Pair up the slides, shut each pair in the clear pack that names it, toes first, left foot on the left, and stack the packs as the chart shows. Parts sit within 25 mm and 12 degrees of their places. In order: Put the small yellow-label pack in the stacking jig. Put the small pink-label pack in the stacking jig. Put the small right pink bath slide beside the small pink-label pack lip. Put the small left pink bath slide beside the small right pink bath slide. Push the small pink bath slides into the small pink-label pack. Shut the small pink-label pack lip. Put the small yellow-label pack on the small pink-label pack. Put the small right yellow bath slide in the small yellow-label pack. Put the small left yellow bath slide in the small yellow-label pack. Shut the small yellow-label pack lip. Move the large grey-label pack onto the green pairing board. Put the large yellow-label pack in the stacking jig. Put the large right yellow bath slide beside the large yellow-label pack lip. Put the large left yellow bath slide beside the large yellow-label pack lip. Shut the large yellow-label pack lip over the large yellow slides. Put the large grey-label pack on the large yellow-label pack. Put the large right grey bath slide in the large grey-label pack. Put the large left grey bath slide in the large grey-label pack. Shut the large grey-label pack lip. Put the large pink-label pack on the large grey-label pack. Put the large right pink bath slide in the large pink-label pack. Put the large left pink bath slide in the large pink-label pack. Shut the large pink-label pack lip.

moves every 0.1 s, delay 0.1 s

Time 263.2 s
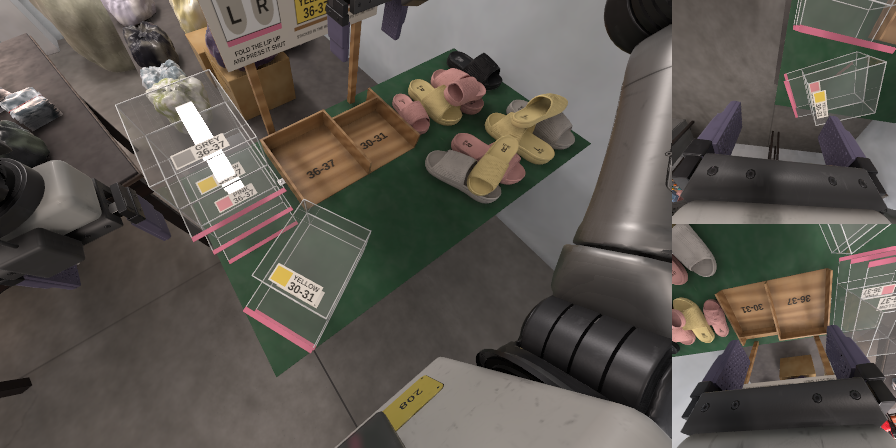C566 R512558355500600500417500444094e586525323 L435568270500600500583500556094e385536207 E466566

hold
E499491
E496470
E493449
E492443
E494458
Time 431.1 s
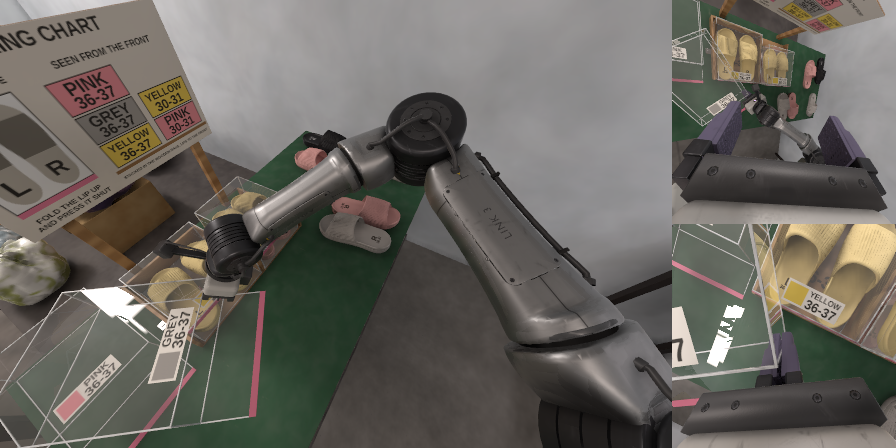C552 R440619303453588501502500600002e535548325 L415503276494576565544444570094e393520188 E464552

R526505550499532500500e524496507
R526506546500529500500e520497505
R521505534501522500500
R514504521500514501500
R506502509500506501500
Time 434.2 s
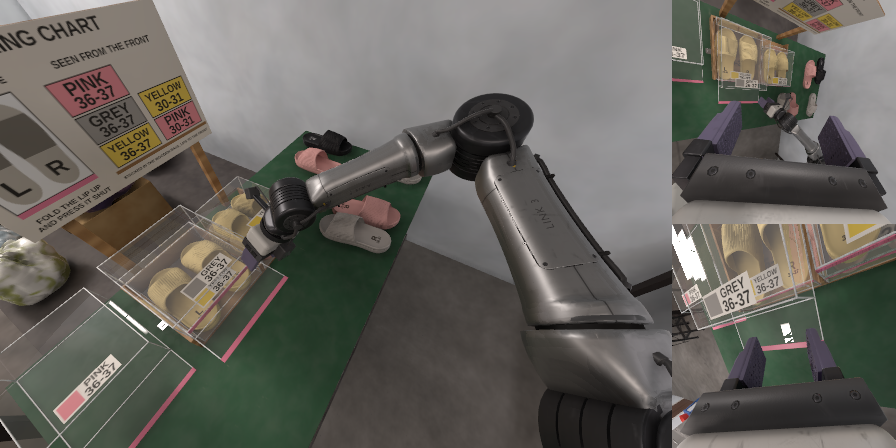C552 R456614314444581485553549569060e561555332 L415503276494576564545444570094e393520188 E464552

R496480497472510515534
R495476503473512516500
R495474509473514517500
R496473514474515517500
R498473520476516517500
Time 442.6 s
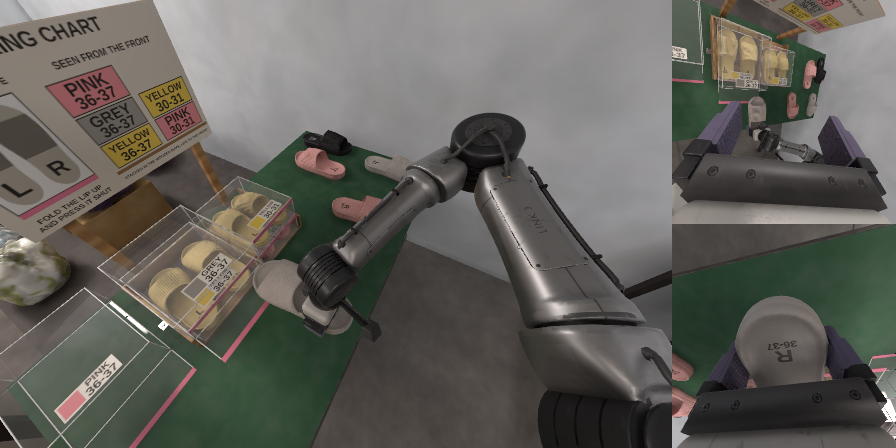C552 R494630287497600502451500413085e558560332 L415504276494576564545444570094e393520188 E464552

R496498492
R499499498
hold
hold
R495502503
R490505506
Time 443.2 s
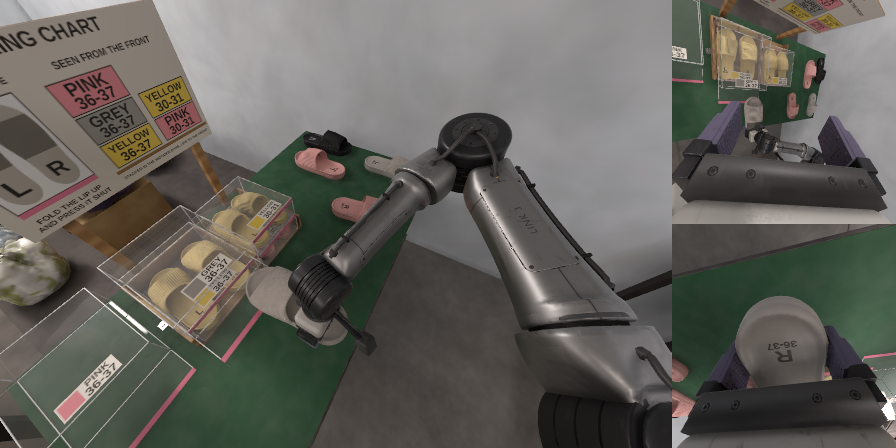C552 R492630285497600502451500413085e556560332 L415504276494576564544444570094e393520188 E464552

R481508511e488502499
R474511515e483504498
R470512517e482507498
R470512517e483508498
R471509517e482507497
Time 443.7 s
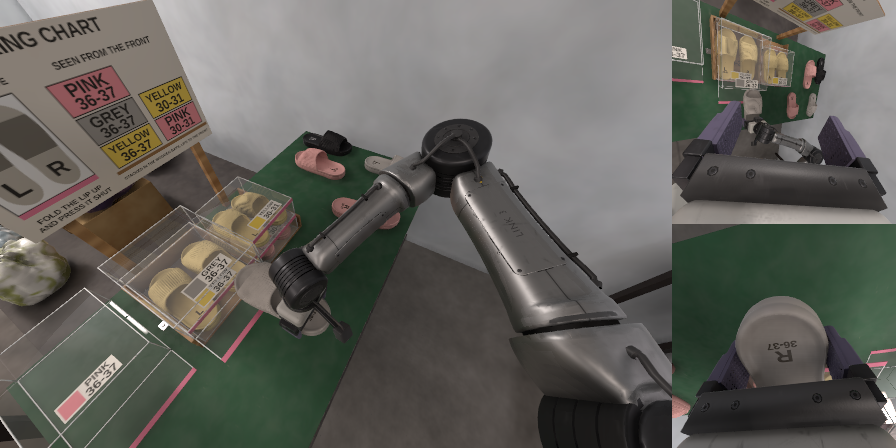C552 R480636292497600502451500413085e547563331 L415504276494576564544444570094e393520188 E464552

R472507517e481506496
R472505516
R473504515
R475502515
R475501515
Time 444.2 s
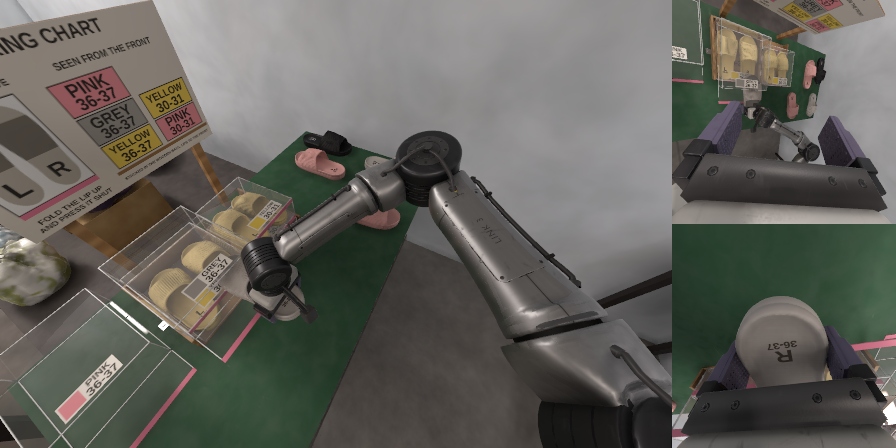C552 R465640301497600502451500413085e537567329 L415504276494576564545444570094e393520188 E464552

R474500514
R476501513500500500510
R486500508
R496500503
hold
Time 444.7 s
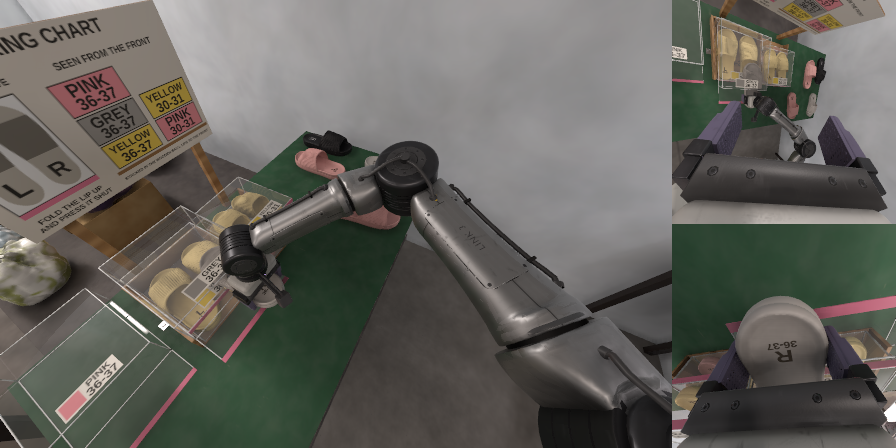C552 R454640307497600501451500413087e531569327 L415504276494576564545444570094e393520188 E464552

hold
hold
hold
hold
R502494499
R505488497e504489501
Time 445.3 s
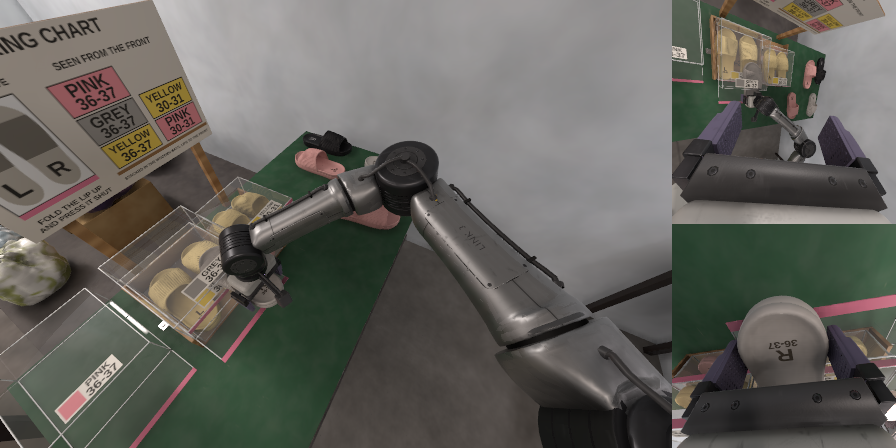C552 R454640307497600502451500413094e531568327 L415504276494576564544444570094e393520188 E464552

R510478495
R515472496501501501466
R517474508503502503500
R518482522506503506460
R519491539509503508460
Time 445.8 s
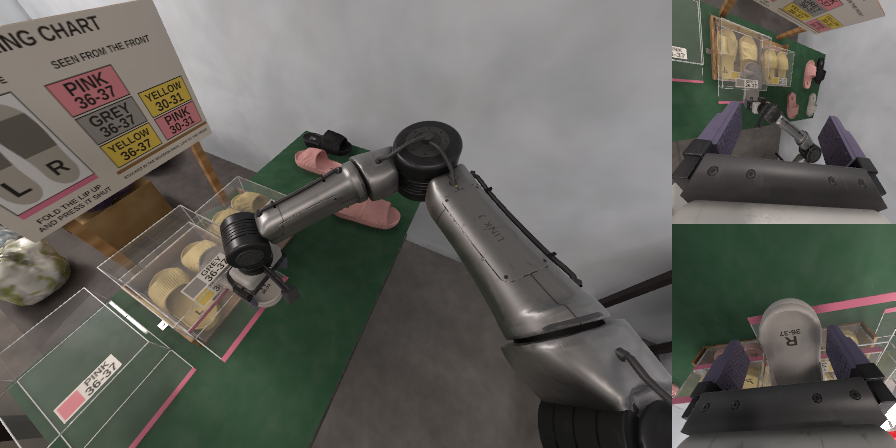C552 R460628307495600504450501414093e538560329 L415503276494576564545444570094e393520188 E464552

R520497551511503509460e538494507
R523500555513504509460
R525499555514503509460
R528499554515502507460
R531499552515502505460e539503501
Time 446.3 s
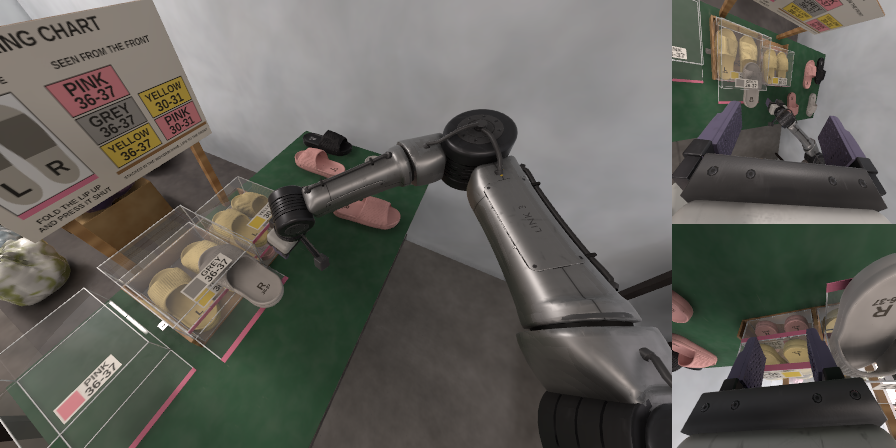C552 R474625336478593529443512418043e564559333 L415503276494576564545444570094e393520188 E464552

R533499551515501504462e537501499
R536499550516501502500e537501497
R538499547516500500500e535503496
R539498546515500499500e534504495
R541499545515500497500e530505495
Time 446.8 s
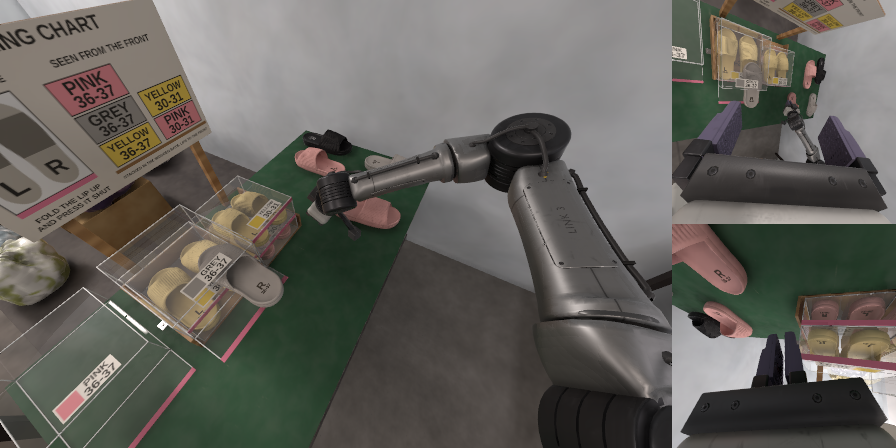C552 R491625361475582552441530425003e580560332 L415503276494576564544444570094e394520188 E464552

R543500543515499495500e529507494
R544501541515499494500e527505493
R546502540514499493500e527507492
R547501539513498492500e527507491
R547502537513498491500e526514491
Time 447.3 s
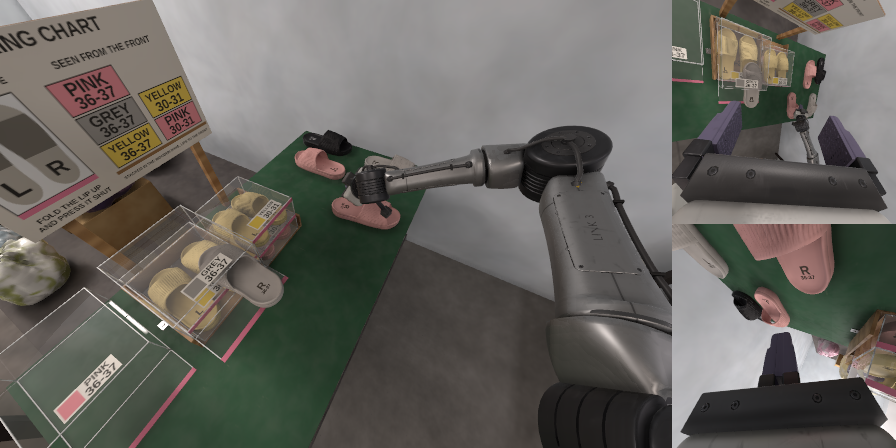C552 R517625387481565573448557436000e599564327 L415504276494576564544444570094e393520188 E464552

R548504535512498490500e524515491
R550506534511498489500e521510491
R551506532510498488500e518504491
R551507530509497488500e518509492
R551507528508497487500e517511492
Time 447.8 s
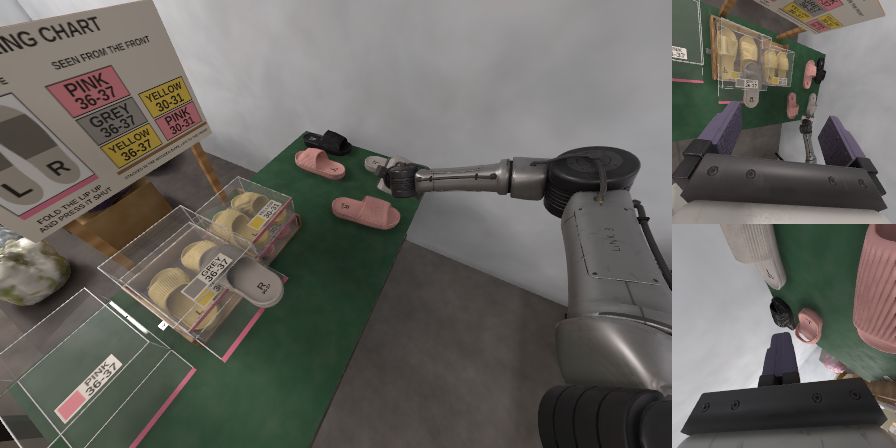C552 R544628406489552585465578448000e610570322 L415503276494576564544444570094e393520188 E464552

R553510526507497486500
R553511526507497486500
R552512525506497487500
R548515525504497488500
R541518523503498489500
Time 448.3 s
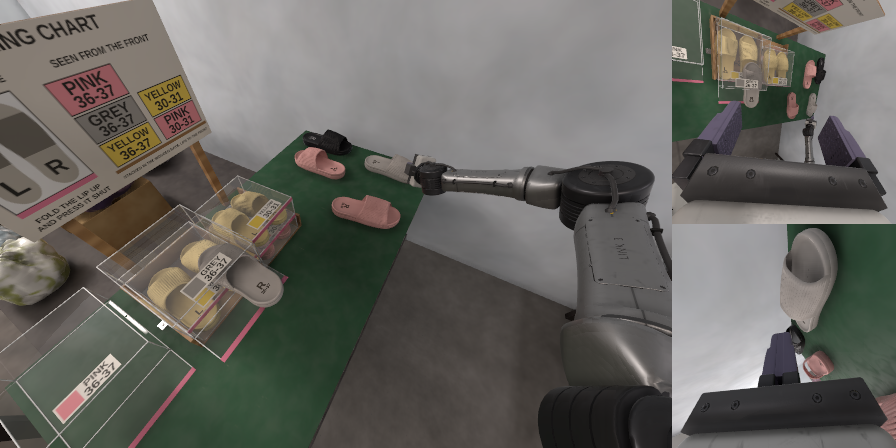C552 R573633420496543590489590457000e615574319 L415503276494576564545444570094e394520188 E464552

R529516518502499492500
R517510511501499495500
R507505505
R502502502
Re497498502
